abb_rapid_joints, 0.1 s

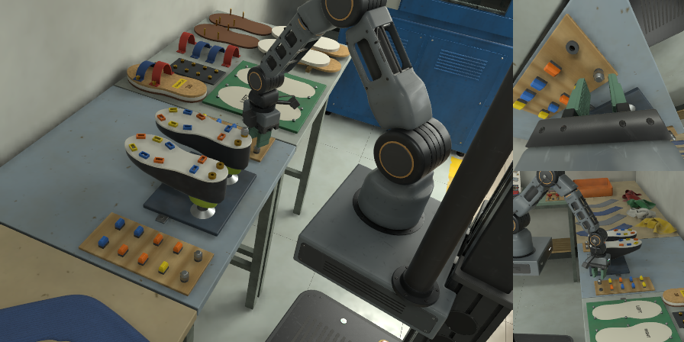R joints 14 37 112 0 31 -86, 467 -102 58, -1 1 -100, -95 32 1, 32. Torso joints 546. Base. Camera -41 811 830, 36 -67 -65, -83 -55 10
MoveAbsJ [14.2,37.4,111.9,0.4,31.2,-86.1], vmax, fine, tool0;
g_MoveTo 32.0;
Set_torso [546.2];
Set_base [0.0,0.0,0.0];

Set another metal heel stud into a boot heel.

MoveAbsJ [14.2,39.4,111.7,0.5,29.5,-86.0], vmax, fine, tool0;
